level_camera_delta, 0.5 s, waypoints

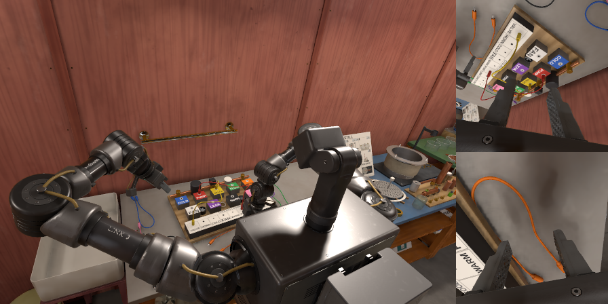R 144 853 794, -20 98 -7, 35 0 -94, 53. L -197 611 744, 32 85 41, -79 0 61, 40. Camera 922, 4 51 86, 100 -7 0

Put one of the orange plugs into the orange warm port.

R490554495500501501463 L501499499499499501500
